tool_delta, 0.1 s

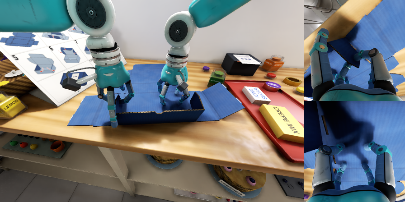R 70 258 315, -1 100 1, -75 -1 66, 62, tips 0 -38 123, 38 0 123, 0 38 123, -38 0 123. L -97 223 245, 1 100 -2, -100 1 -7, 0, tips 0 6 110, 77 0 121, 0 -5 112, -80 0 120. Base. Head 0 41. Camera 273, 0 66 75, 100 0 0

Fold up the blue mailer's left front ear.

R501498514501500499499t500500500i511500502m500500500r490500502 L498500501t500491493i499500501m500516486r496500497
